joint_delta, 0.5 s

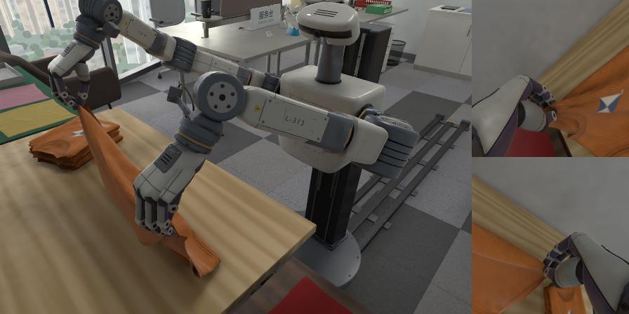R joints 117 27 -80 49 -102 89 -157, 704 -256 1070, 0 0 -100, 100 -5 0, 0, tips 17 43 123, 21 57 126, 4 56 125, -12 51 122, -28 53 109. L joints 114 22 -88 54 83 -79 30, 724 161 1005, 0 0 -100, -100 5 0, 2, tips 16 -44 121, 21 -60 125, 4 -61 124, -12 -57 122, -28 -59 109. Torso joints 447. Base. Camera 897 537 1387, -55 -63 -55, -75 66 0

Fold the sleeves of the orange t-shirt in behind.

R504498500496501503497500t500510496i499489496m501497499r500500500l500500500 L501498503497498497498499t500492497i499506498m500502499r500500500l500500500 B500500500
